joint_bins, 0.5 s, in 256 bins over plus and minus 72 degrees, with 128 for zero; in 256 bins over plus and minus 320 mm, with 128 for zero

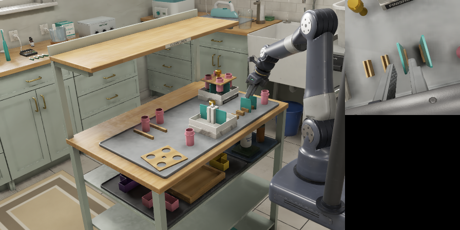R joints 29 19 97 17 43 -40, 485 -200 100, 42 1 -91, 2 -100 0, 22. Torso joints 367. Base. Camera -414 1158 761, 65 -63 -42, -71 -70 -5

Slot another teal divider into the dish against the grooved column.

126 137 128 130 119 126 51 128 128 128 128
